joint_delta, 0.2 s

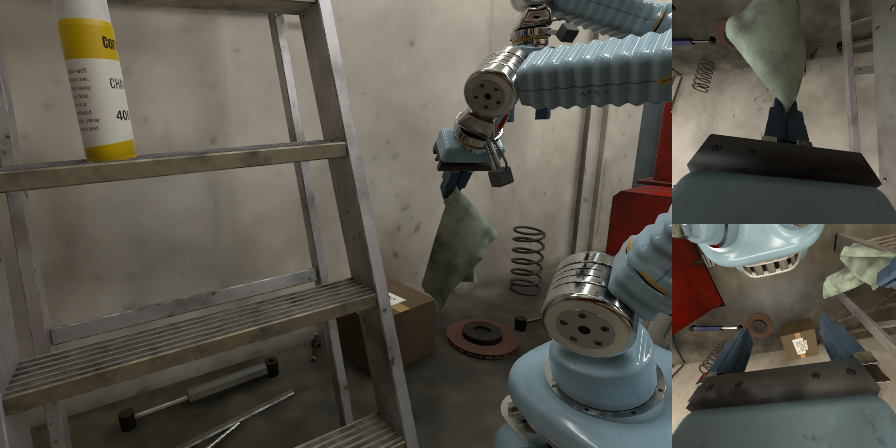R joints -68 24 -15 60 -6 113 52, 307 60 779, 0 0 -100, 0 100 0, 94. L joints 23 -48 7 130 15 59 -51, 289 266 660, 63 -22 -75, 39 92 6, 6. Torso joints 74. Camera -249 760 794, 87 -42 -26, -45 -89 -5

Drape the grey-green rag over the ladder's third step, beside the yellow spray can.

L506464441441474575499494
